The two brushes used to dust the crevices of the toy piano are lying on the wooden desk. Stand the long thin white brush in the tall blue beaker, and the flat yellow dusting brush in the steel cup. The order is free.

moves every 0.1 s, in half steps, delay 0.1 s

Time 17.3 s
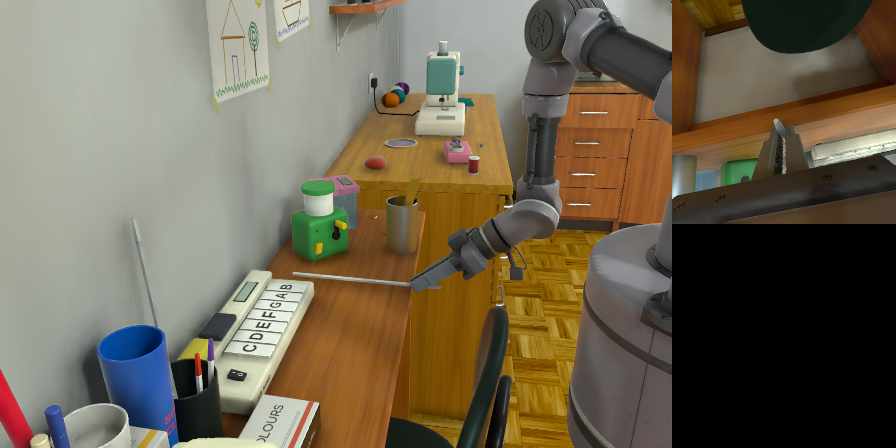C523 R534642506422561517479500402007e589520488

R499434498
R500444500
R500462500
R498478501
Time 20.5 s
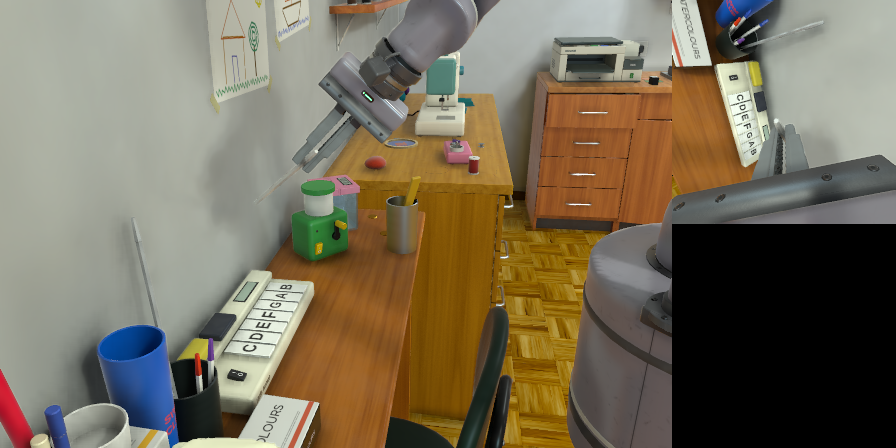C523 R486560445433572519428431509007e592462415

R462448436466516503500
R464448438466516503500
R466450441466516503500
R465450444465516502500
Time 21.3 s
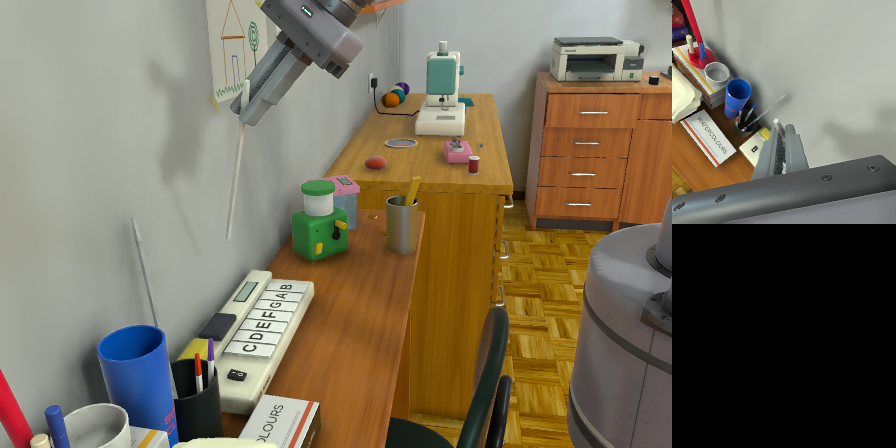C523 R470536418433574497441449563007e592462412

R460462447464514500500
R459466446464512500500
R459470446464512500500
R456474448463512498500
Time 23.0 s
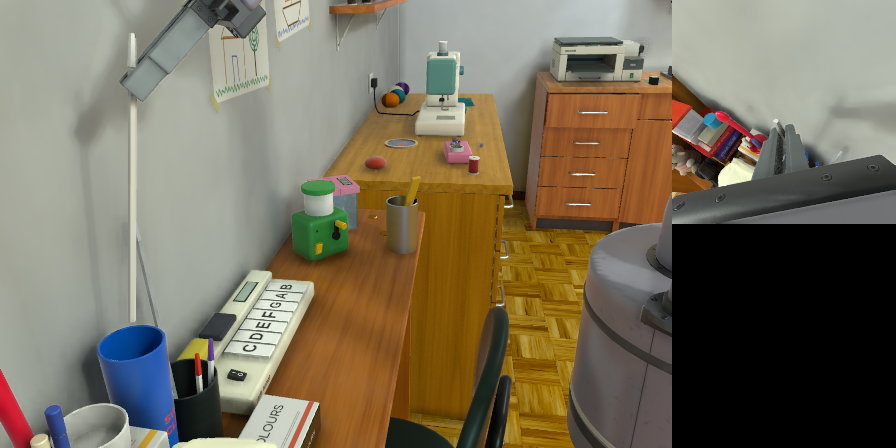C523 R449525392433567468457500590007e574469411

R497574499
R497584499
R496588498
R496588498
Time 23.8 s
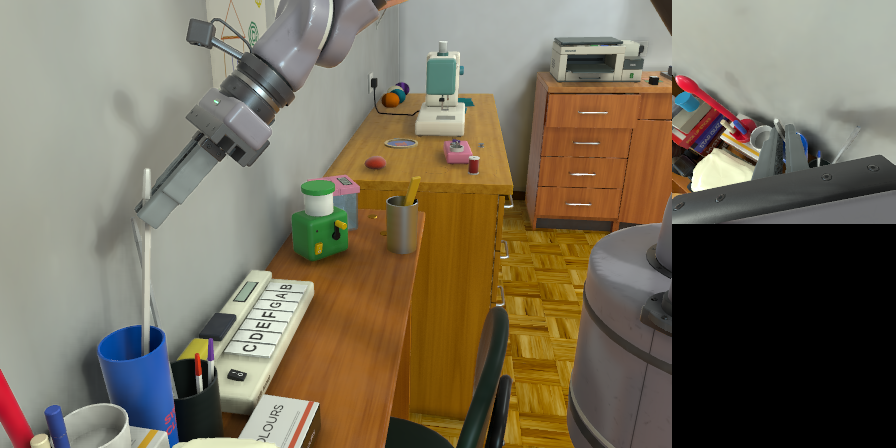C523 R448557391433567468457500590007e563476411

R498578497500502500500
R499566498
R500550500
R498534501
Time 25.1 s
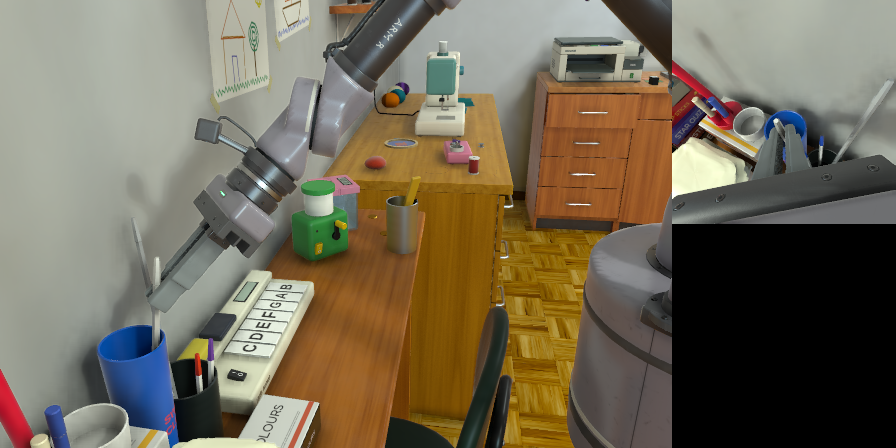C523 R447582391432567469458500591007e553484411

hold
hold
hold
R503496501500500500503
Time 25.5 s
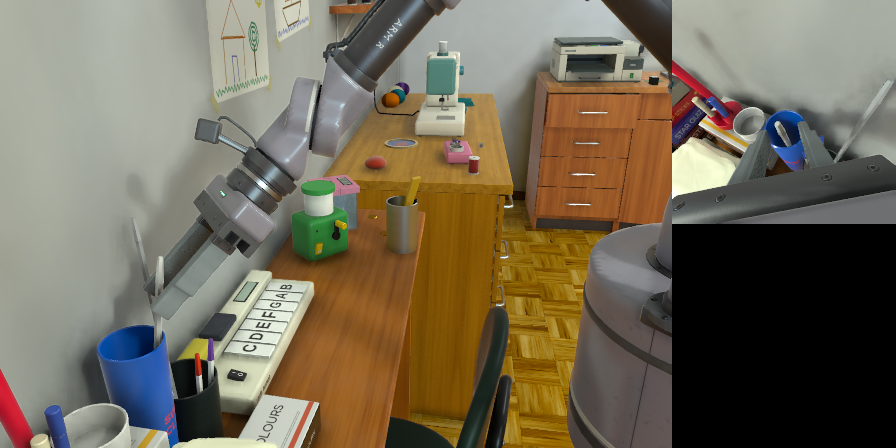C523 R447582391432567469458500591040e553484411

R509490503
R517478508500500500510
R528466513
R537456519499500498514
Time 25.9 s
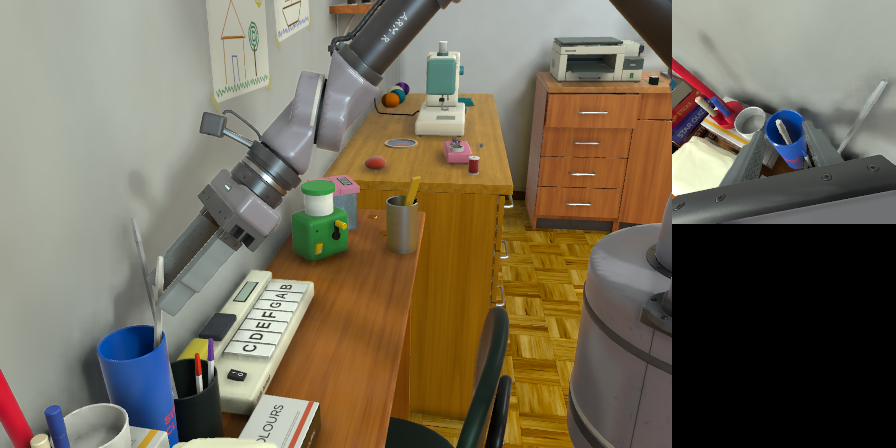C523 R448580391432567469458500591053e555482411

R545448521
R545446521500498500510
R541450518
R532462515501500497503
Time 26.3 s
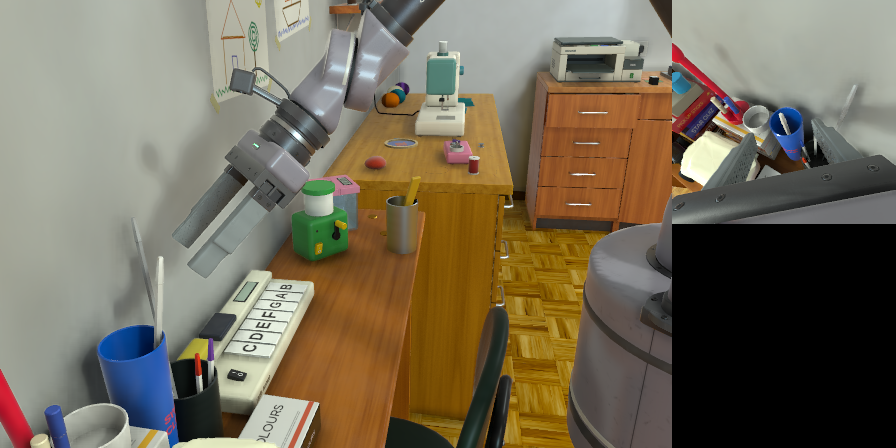C523 R457569396432566468458500591077e566474413

R523476509
R512488504
R504496502500500500500
hold
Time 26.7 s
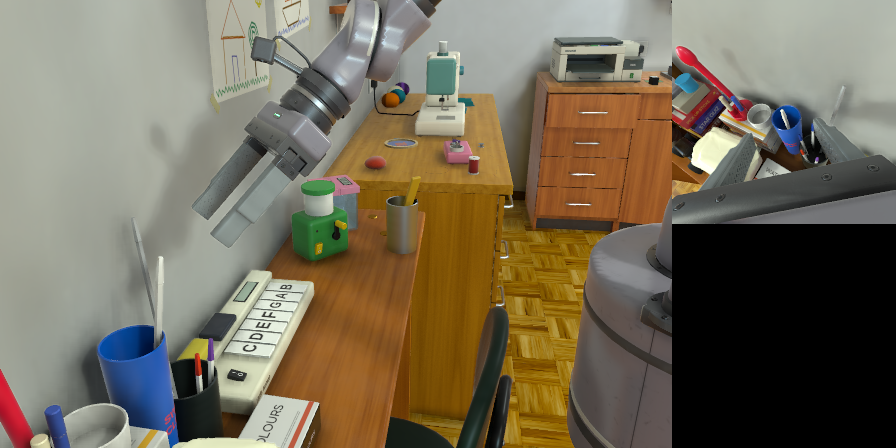C523 R462563398433567469458500591080e573470413

hold
R500500500
hold
hold
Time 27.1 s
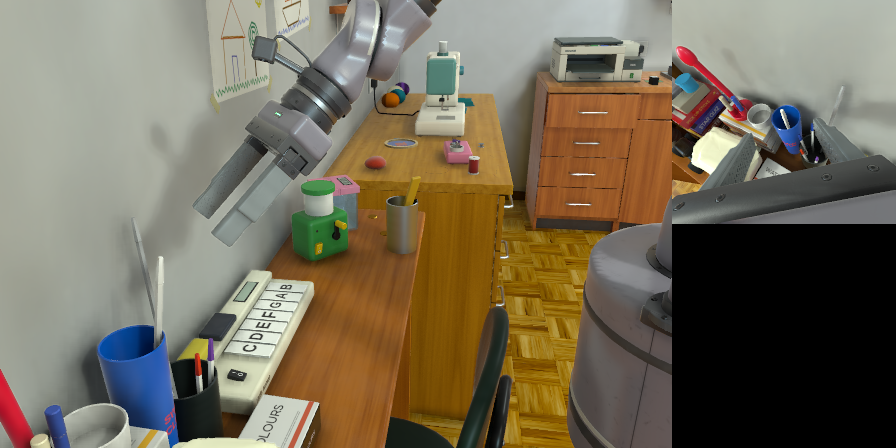C523 R463562398433567469458500591080e573470413

hold
hold
hold
hold
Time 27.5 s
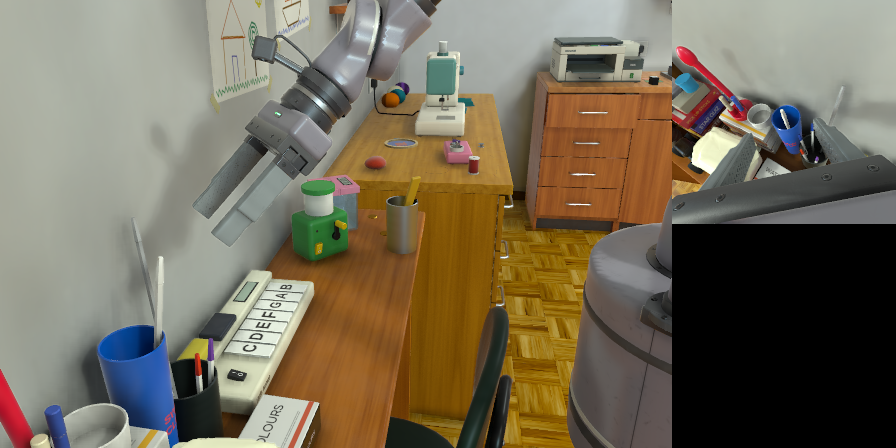C523 R463562398433567469458500591080e573470413

done
